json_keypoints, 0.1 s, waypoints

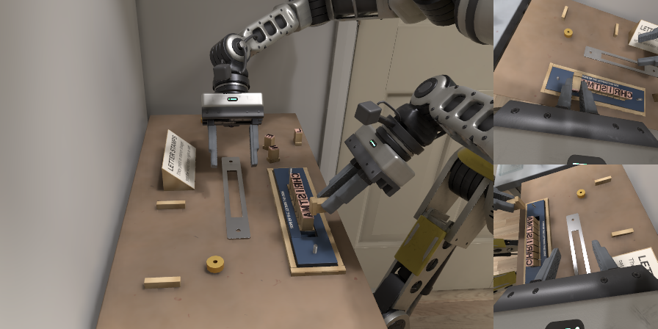R 439 -272 71, 28 64 -71, 92 -40 0, 60. L 372 -86 81, 63 -24 -74, -36 -93 0, 14. Base. Camera 751 329 468, -42 -75 -51, -88 48 2
{"right": {"points": [404.6, -349.4, 156.3, 401.9, -256.0, 71.0, 475.3, -288.2, 71.1]}, "left": {"points": [296.8, -56.8, 169.9, 365.8, -101.7, 80.9, 378.2, -69.5, 80.9]}, "base": [0.0, 0.0, 0.000]}

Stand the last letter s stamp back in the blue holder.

{"right": {"points": [404.5, -349.9, 155.8, 401.9, -256.1, 70.9, 475.3, -288.3, 70.9]}, "left": {"points": [344.3, -78.9, 192.8, 393.2, -98.5, 83.7, 395.1, -66.2, 83.6]}, "base": [0.0, 0.0, 0.001]}
